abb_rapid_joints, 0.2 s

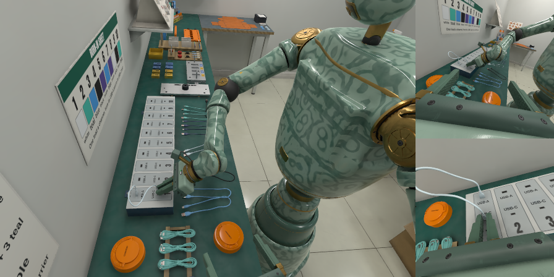R joints 66 1 -100 72 35 -84 123, 568 33 75, 78 -3 -63, -5 -100 -2, 9. L joints 3 52 4 94 157 -92 123, 407 312 228, 22 -95 -21, -97 -23 -1, 110. Torso joints 381. Base. Camera 532 495 717, -17 -73 -66, -99 15 9
T_ROB_R: MoveAbsJ [65.9,1.1,-99.8,71.6,34.7,-84.1,123.0], vmax, fine, tool0;
T_ROB_R: g_MoveTo 8.8;
T_ROB_L: MoveAbsJ [2.7,52.2,4.3,93.9,156.9,-92.4,123.3], vmax, fine, tool0;
T_ROB_L: g_MoveTo 110.0;
Set_torso [381.1];
Set_base [0.0,0.0,0.0];

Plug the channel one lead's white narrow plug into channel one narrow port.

T_ROB_R: MoveAbsJ [65.4,0.4,-100.3,69.3,34.7,-81.6,122.0], vmax, fine, tool0;
T_ROB_R: g_MoveTo 0.2;
T_ROB_L: MoveAbsJ [3.3,52.2,3.9,93.4,157.0,-92.6,123.4], vmax, fine, tool0;
